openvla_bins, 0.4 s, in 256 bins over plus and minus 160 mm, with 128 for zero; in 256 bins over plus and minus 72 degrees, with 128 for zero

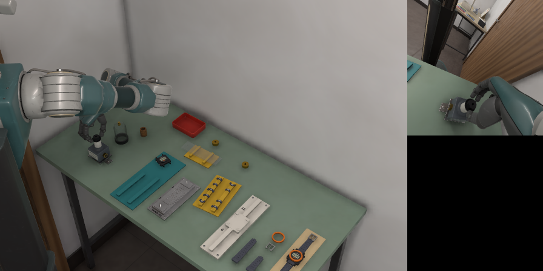R -384 2 1987, 0 73 68, -83 38 -41, 28, tips 15 25 125, 23 68 125, 6 68 125, -10 40 66, -21 39 60. Base. Camera 2241, -2 -73 -68

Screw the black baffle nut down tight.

128 129 127 127 65 69 74 128 128 128 128 128 128 128 128 128 128 128 128 128 128 128 128 128 128
